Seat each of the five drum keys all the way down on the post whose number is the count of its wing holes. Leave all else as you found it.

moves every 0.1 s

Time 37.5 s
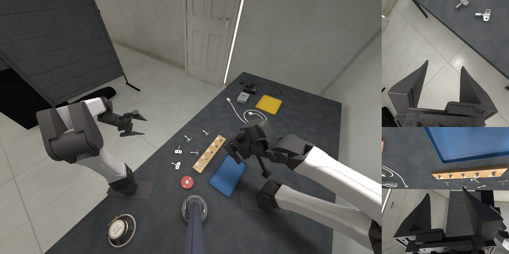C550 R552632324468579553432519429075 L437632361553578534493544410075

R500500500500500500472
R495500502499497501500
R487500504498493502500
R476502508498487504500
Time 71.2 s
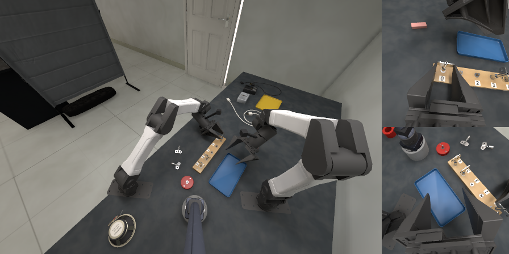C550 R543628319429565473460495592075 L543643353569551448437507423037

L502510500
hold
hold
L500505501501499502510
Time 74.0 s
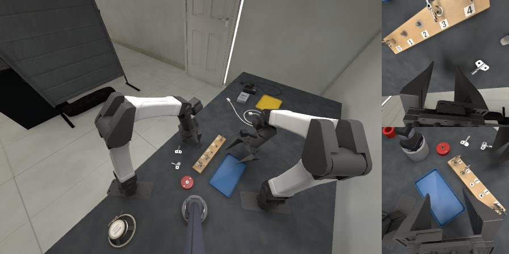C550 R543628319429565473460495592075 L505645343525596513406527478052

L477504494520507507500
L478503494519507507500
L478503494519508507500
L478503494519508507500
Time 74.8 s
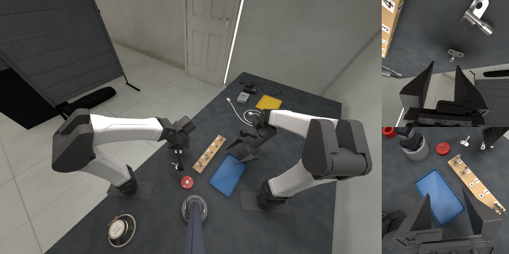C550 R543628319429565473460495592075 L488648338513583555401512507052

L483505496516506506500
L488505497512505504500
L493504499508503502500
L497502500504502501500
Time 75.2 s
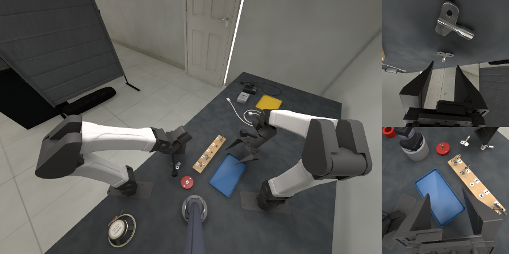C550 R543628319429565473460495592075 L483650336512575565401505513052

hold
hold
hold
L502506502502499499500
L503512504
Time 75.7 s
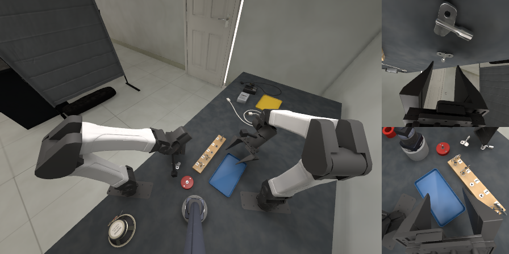C550 R543628319429565473460495592075 L483651336513575565401505513052

L504514504502498499500
L503512503
L501509502
L501506501
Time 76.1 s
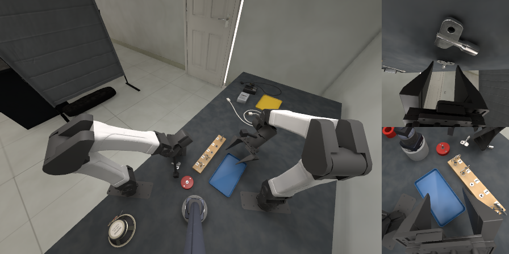C550 R543628319429565473460495592075 L484655337512574566401506512052

hold
hold
hold
L500500501500500500460
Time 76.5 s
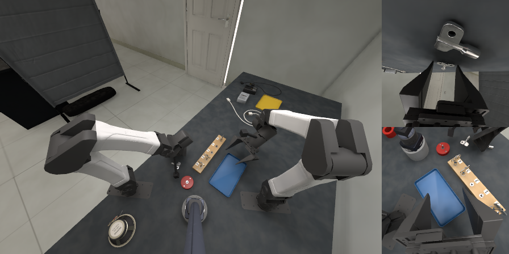C550 R543628319429565473460495592075 L484656337512574567401506512052

L500500501500500500460
L501500501500500500460
L501500500500500500490
L501498500500500500490
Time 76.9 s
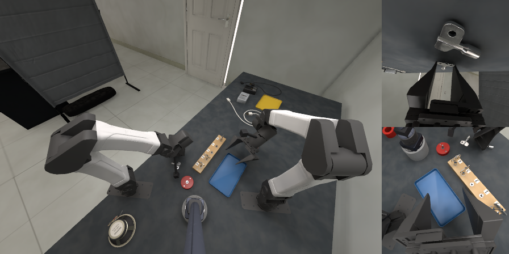C550 R543628319429565473460495592075 L484656337512574567401506512037

L500493501500500500490
L500486501
L500480500
L500482499
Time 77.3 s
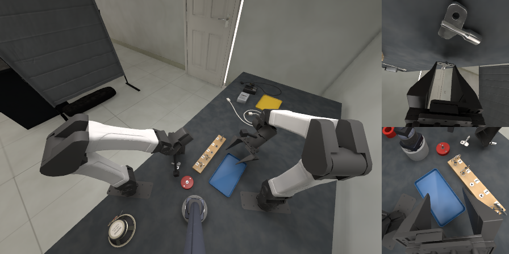C550 R543628319429565473460495592075 L484651338512574567401506512037

hold
hold
hold
hold
L504496500496498498500
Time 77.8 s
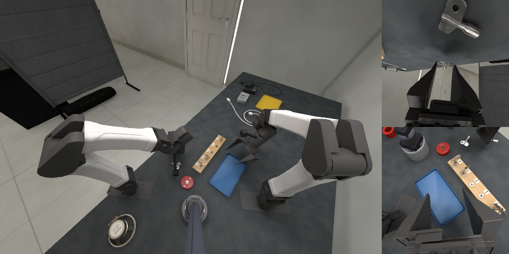C550 R543628319429565473460495592075 L484650337512574566401506512037

L508493500492496496500
L512493498487494494500
L514494497484493494500
L516495497482492493500
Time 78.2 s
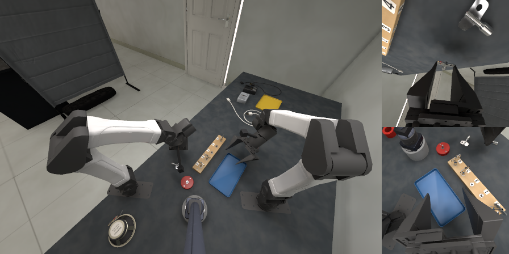C550 R543628319429565473460495592075 L489647337514583554401514503037

L516495498481492493500
L515495498481491493500
L516494497481491493500
L516495497481492493500
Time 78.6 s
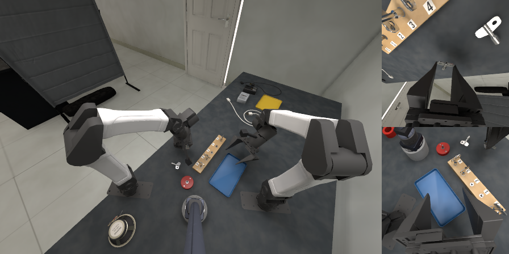C550 R543628319429565473460495592075 L496645337518592534403523488037

L516495497481492492500
L516495497481492492500
L517495497481491493500
L517495498481492493500
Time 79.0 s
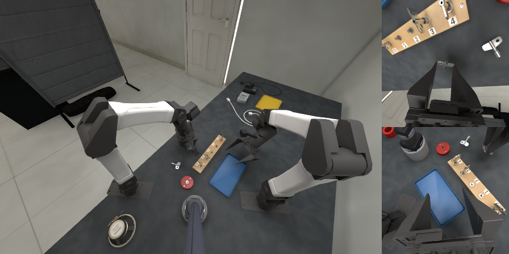C550 R543628319429565473460495592075 L502643336525596514408528472037

L517494498481492493500
L517494497481492493500
L517495497481491493500
L518495497480491492500
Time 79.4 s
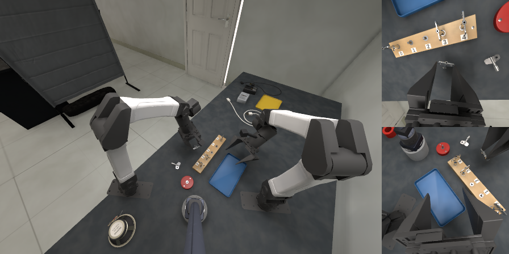C550 R543628319429565473460495592075 L509641335534594494415528456037

L519495497480492492500
L518495498481492493500
L518495498481492493500
L518495498481492493500
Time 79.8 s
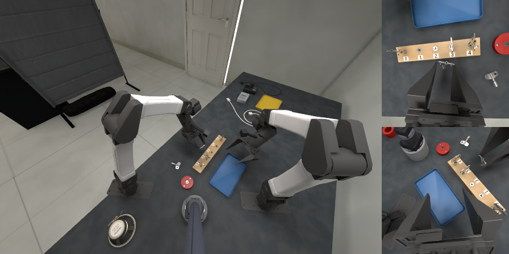C550 R543628319429565473460495592075 L516639334545586476422524442037

L518495498480492492500
L518496499480492492500
L518497499481492492500
L518497499481492492500
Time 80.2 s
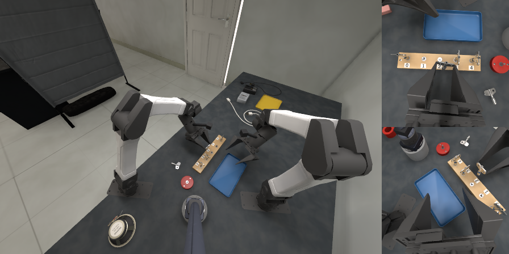C550 R543628319429565473460495592075 L522638334556573461431515429037

L518498500482492492500
L514501500484494494500
L511503499488495495500
L507504499492497497500
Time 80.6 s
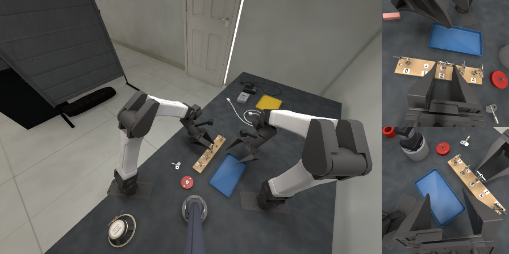C550 R543628319429565473460495592075 L527638334564562454437507423037

L503503499
L501502499
hold
hold
hold
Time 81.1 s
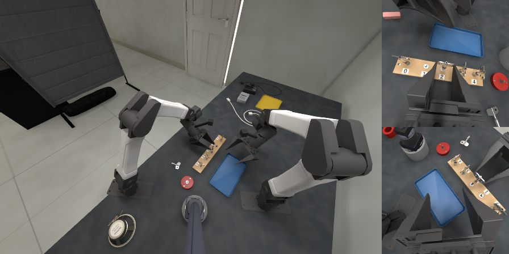C550 R543628319429565473460495592075 L528640334565560453438506422037

L501503500498500499500
L501506500
L501506500
L501504500
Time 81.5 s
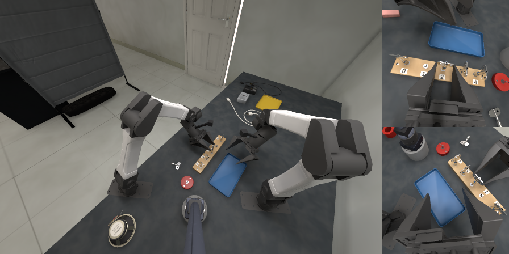C550 R543628319429565473460495592075 L528642334565559452438505422037

L500503500
L499502500
L499503500500500499500
L499504500
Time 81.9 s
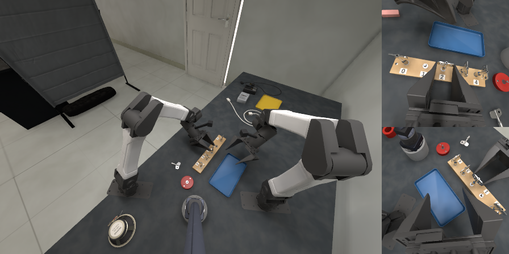C550 R543628319429565473460495592075 L528642334566558452438505422037

L499505500
L500506500
L501507500
L501508499501500501500
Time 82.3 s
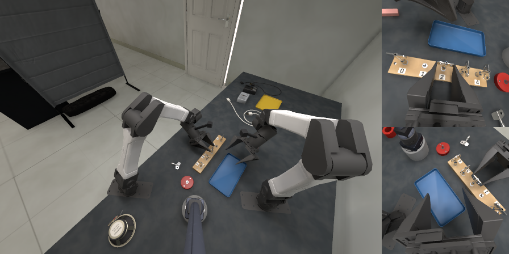C550 R543628319429565473460495592075 L528644333566558452438505422037

L502508499501500502500
L502508499501500502500
hold
L501505500501500501500
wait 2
L501504500501500501510
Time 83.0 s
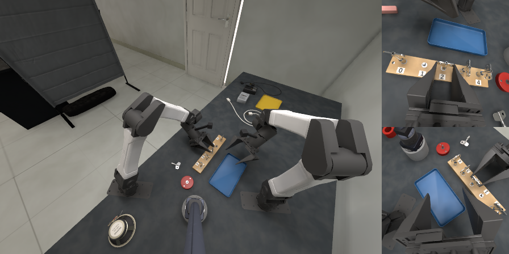C550 R543628319429565473460495592075 L528645333565559452438505422037

L501504500501500501508
hold
hold
L498498503
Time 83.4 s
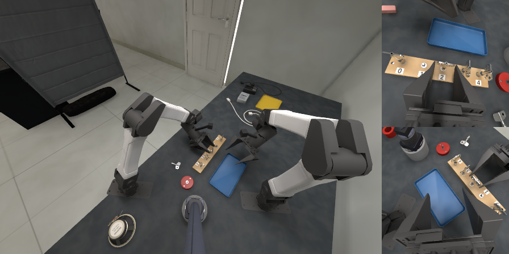C550 R543628319429565473460495592075 L528645333565559452437505422045

L495487505500500500500
L483483501501498502500
L466486494504493506500
L452496486506490510480
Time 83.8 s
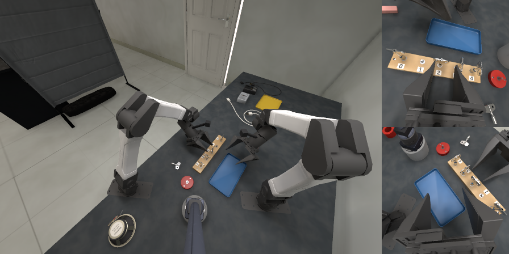C550 R543628319429565473460495592075 L522640333564562455440504420045

L446504482506488512500
L445508482507487512500
L444511483507487512500
L445512484507488512500
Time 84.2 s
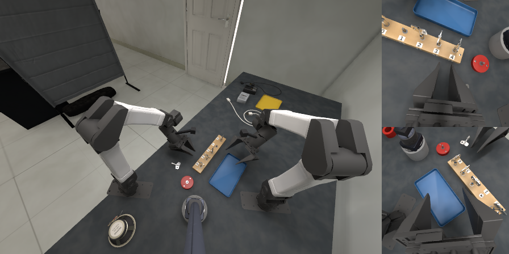C550 R543628319429565473460495592075 L501642326559575470453503412025

L446512483507488512500
L451512484506489511500
L461513487504491509500
L474512492503494506500
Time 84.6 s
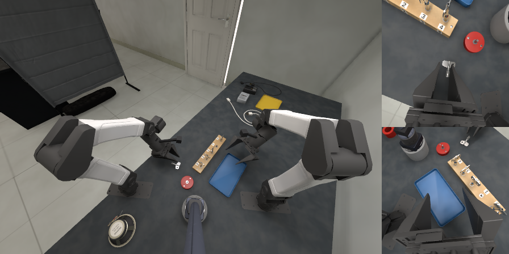C550 R543628319429565473460495592075 L483647320551584484465503406025

L486509496502497503500
L494505498
hold
hold
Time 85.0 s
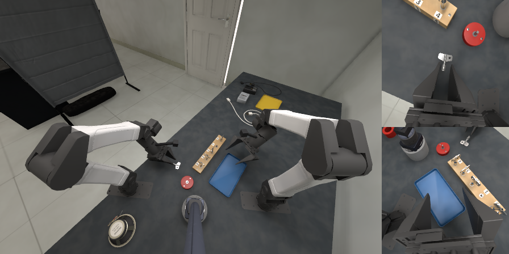C550 R543628319429565473460495592075 L479649318550586486468504405025

hold
L500509500501500501500
L500516500
L500519500
L500516501
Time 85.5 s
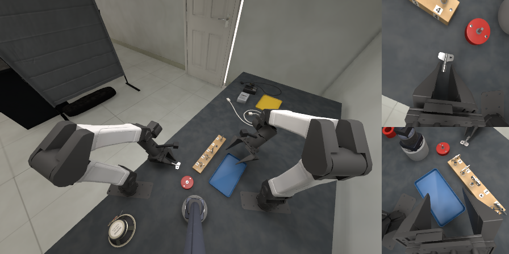C550 R543628319429565473460495592075 L479653318549586487468504405025

L499512501
L500508501
L500505500
hold
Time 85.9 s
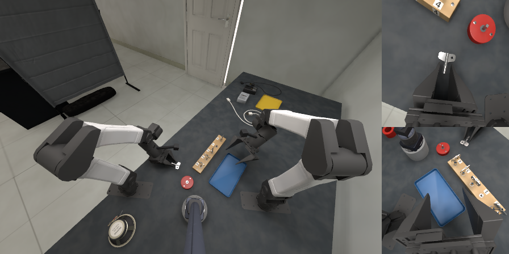C550 R543628319429565473460495592075 L479656318549586486468504405025

hold
L499502501501500501475
hold
hold
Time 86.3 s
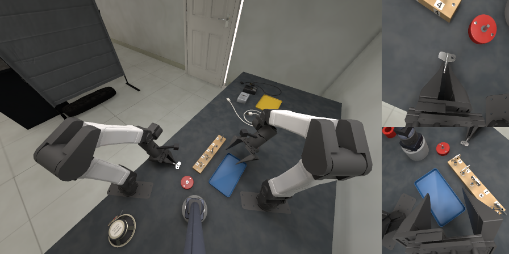C550 R543628319429565473460495592075 L480656318550586487468504405010

L499503499
L499500499
L498494500
L498492500
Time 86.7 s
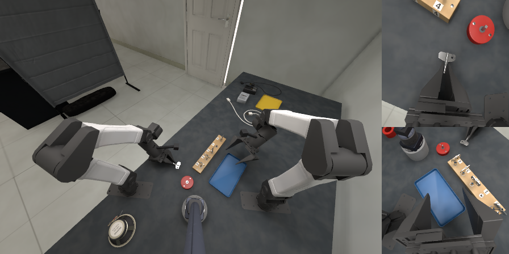C550 R543628319429565473460495592075 L479655318549586487468504405010

L498494501
hold
hold
hold
L501500501501504501500
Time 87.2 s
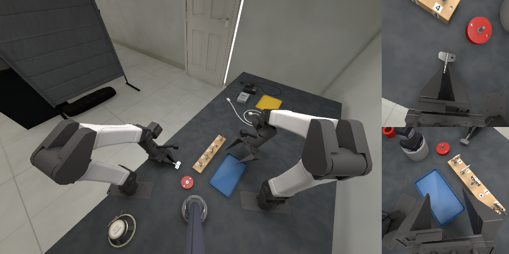C550 R543628319429565473460495592075 L479654318549586487467504406010

L502500501501509501500
L503500501500515501500
L503500500500518501500
L504500500500520501500
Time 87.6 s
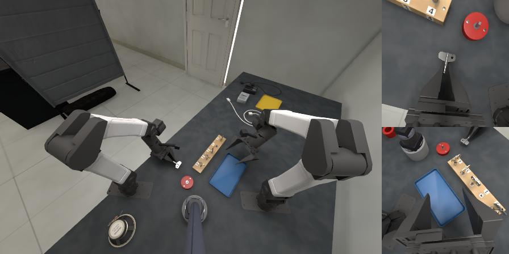C550 R543628319429565473460495592075 L481654319545587478450504413010

L504500500500521501500
L504500500500521501500
L504500501500521501500
L503500501500521501500
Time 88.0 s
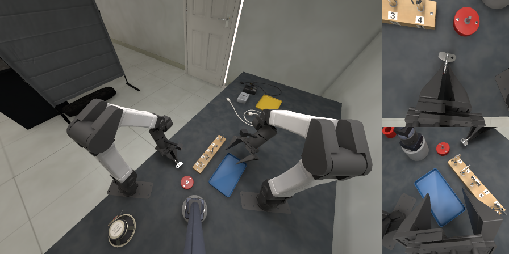C550 R543628319429565473460495592075 L482654319538587469431504428010

L503500501501520502500
L503501500501520502500
L503501501500521502500
L503501501500521501500
